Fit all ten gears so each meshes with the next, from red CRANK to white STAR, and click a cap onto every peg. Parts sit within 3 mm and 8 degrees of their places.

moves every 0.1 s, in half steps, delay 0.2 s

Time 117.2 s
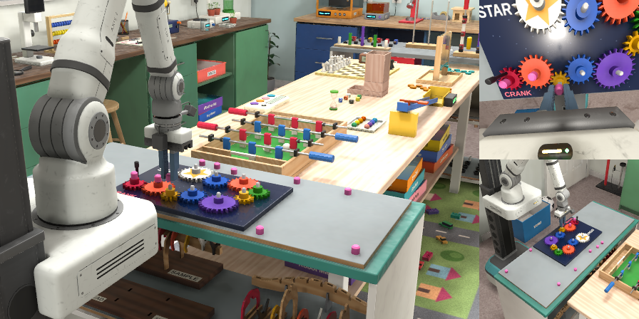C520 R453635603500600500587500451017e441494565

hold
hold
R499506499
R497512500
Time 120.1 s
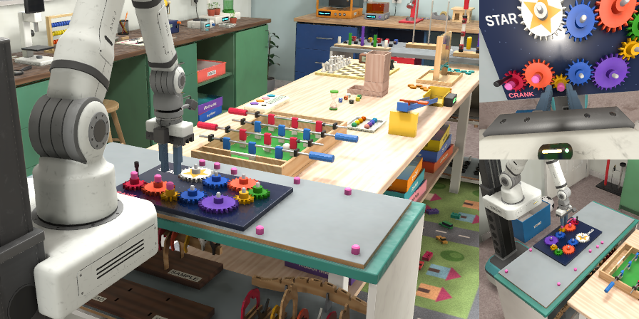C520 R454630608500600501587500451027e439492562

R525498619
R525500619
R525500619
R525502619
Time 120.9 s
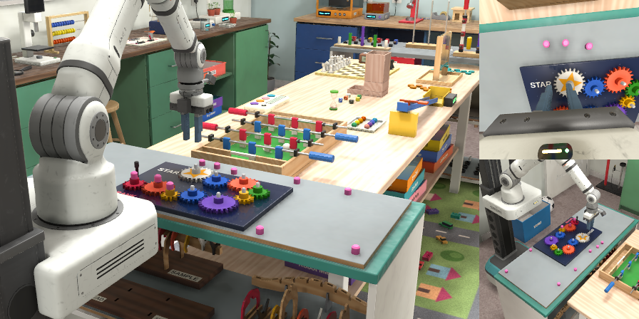C520 R465625656500600500587500451027e444515586

R513580563
R508574534
R504554514
R502528504
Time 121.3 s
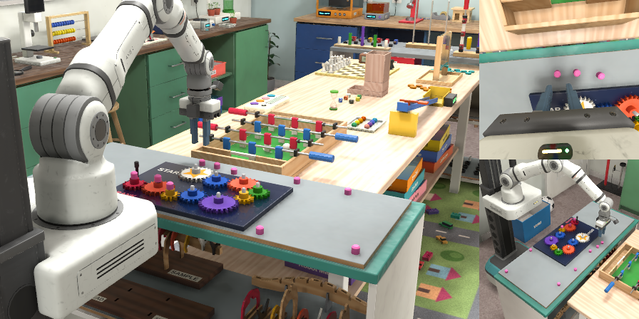C520 R469638672500600500587500451027e447533596

R500512500
hold
hold
hold
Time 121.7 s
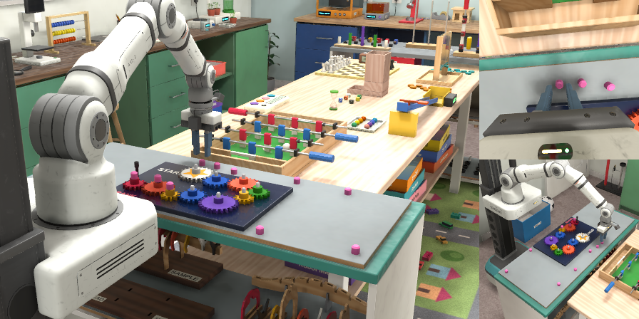C520 R469644673500600500587500451027e447536597

R501514499
R501526499
R501534499
R500528500
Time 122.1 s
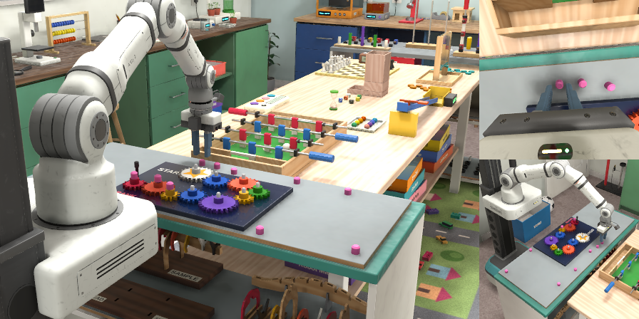C520 R469644673500600501587500451027e447536597

R499518499
hold
hold
hold
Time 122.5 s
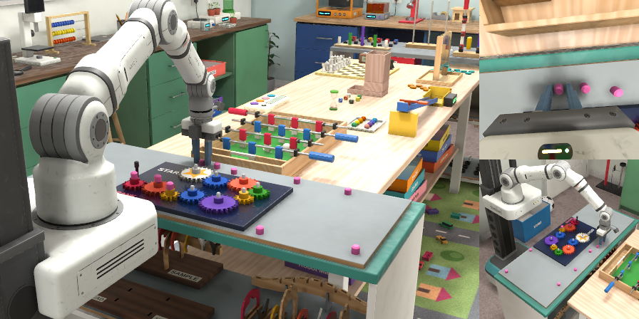C520 R469650673500600500587500451027e448540599

hold
R500500500500500500473
hold
hold
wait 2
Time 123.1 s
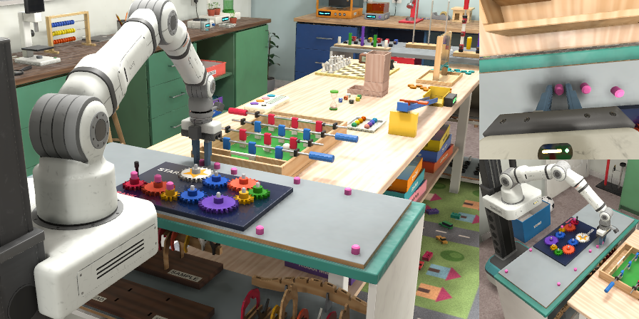C520 R469650673500600500587500451021e448540599

hold
R500496500
R501484499
R501468496
R500444482
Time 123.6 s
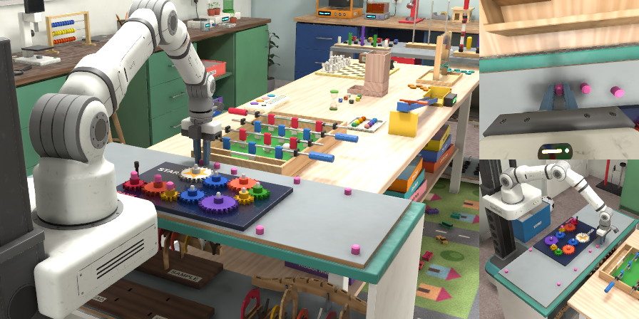C520 R469650673500600500587500451017e448540599

R499426462
R499426435
R499442414
R499466400
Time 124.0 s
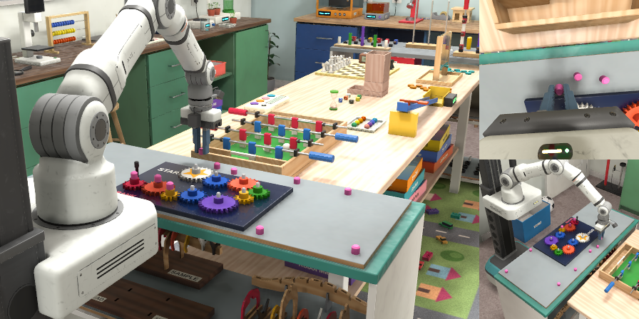C520 R469638668500600501587500451017e447531595

R498480394
R498492388
R498496388
R499500390
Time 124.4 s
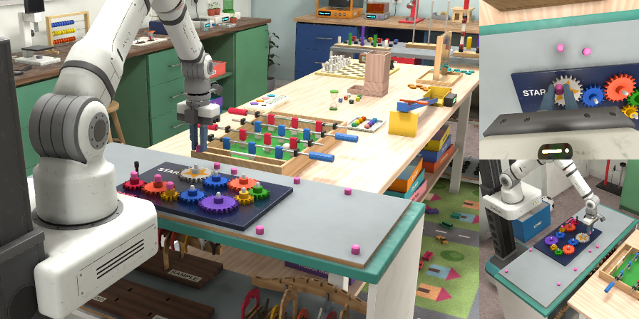C520 R468632648500600501587500451017e447513584

R499500390
R499500390
R498500391
R500504395
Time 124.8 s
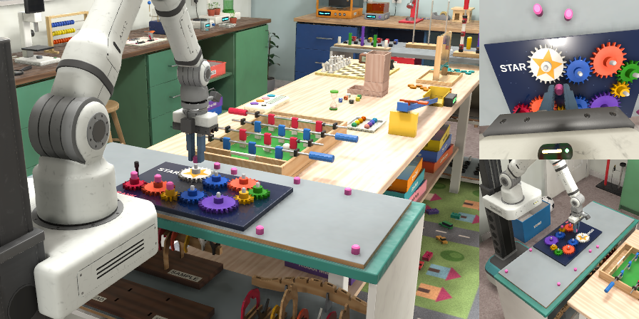C520 R468632626500600501587500451017e447502573

R499510405
R499516429
R499518456
R500512482
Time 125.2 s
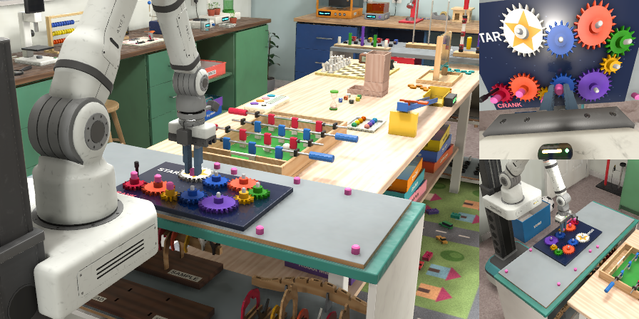C520 R467634605500600501587500451017e447495564

R500506494
R500502500
hold
hold
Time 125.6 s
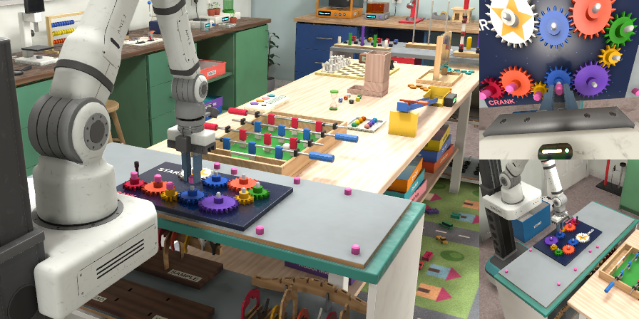C520 R467636602500600500587500451017e449495563

hold
R499506501
R499512501
R499520501
R500524500
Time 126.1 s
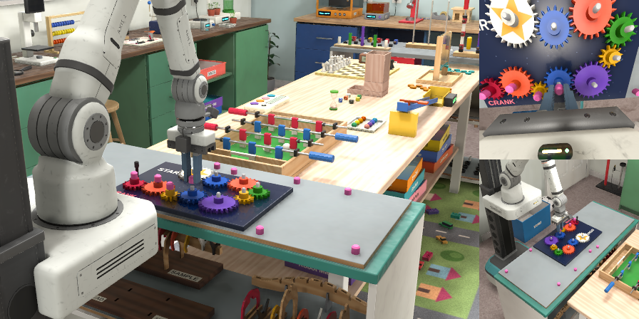C520 R467636602500600500587500451017e449495564

R499526499
R500528500
R500526500
R500532500
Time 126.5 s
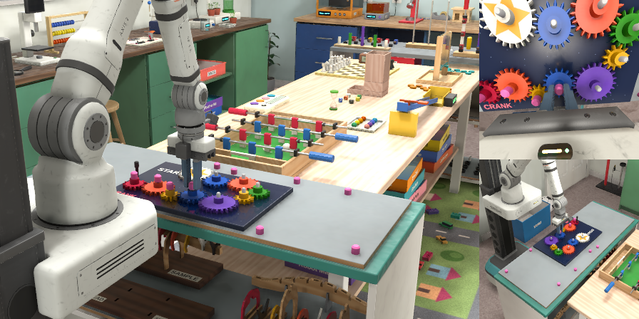C520 R467641602500600500587500451017e450498567

hold
R500524500
R500510500
R500500500
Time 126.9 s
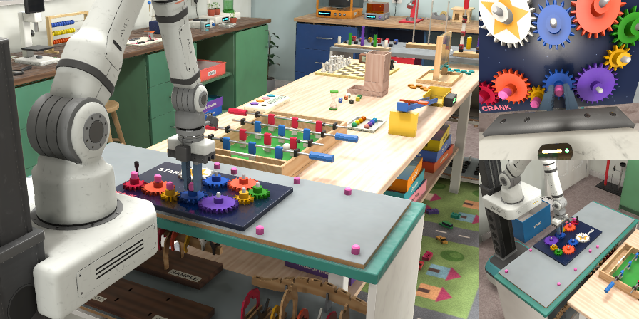C520 R467642602500600501587500451018e451499568

R500496500
hold
hold
R500496500500502500510
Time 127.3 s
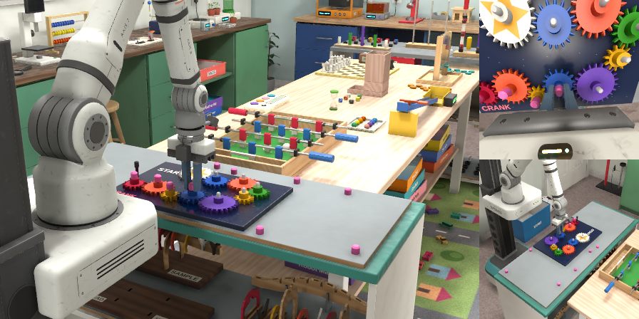C520 R467642602500600501587500451017e450499567

hold
R500496500500500500500
hold
R499498499
R499486499
